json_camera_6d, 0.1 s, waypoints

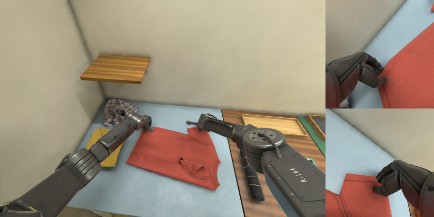R 222 116 856, 1 68 73, 39 -68 63, 16, tips 12 23 104, 18 51 106, 4 53 105, -10 53 102, -23 54 91. L -86 113 859, 1 68 73, -29 70 -65, 17, tips 12 -24 104, 17 -54 105, 3 -53 105, -10 -52 102, -24 -52 92. Base. Camera 709, 0 -70 -72
{"right": {"position": [0.222, 0.116, 0.856], "rotation": [-0.923, -0.277, 0.268, 0.385, -0.676, 0.628], "gripper": 0.016, "thumb": [0.012, 0.023, 0.104], "index": [0.018, 0.051, 0.106], "middle": [0.004, 0.053, 0.105], "ring": [-0.010, 0.053, 0.102], "little": [-0.023, 0.054, 0.091]}, "left": {"position": [-0.086, 0.113, 0.859], "rotation": [0.957, 0.208, -0.202, -0.290, 0.699, -0.654], "gripper": 0.017, "thumb": [0.012, -0.024, 0.104], "index": [0.017, -0.054, 0.105], "middle": [0.003, -0.053, 0.105], "ring": [-0.010, -0.052, 0.102], "little": [-0.024, -0.052, 0.092]}, "base": [0.000, 0.000, 0.000]}

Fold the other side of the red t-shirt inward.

{"right": {"position": [0.221, 0.120, 0.855], "rotation": [-0.923, -0.277, 0.269, 0.386, -0.676, 0.628], "gripper": 0.011, "thumb": [0.013, 0.026, 0.104], "index": [0.018, 0.046, 0.105], "middle": [0.004, 0.049, 0.105], "ring": [-0.010, 0.049, 0.102], "little": [-0.023, 0.052, 0.091]}, "left": {"position": [-0.088, 0.116, 0.859], "rotation": [0.957, 0.207, -0.202, -0.289, 0.698, -0.655], "gripper": 0.013, "thumb": [0.012, -0.026, 0.104], "index": [0.017, -0.051, 0.105], "middle": [0.003, -0.049, 0.105], "ring": [-0.010, -0.047, 0.102], "little": [-0.024, -0.049, 0.092]}, "base": [0.000, 0.000, 0.000]}
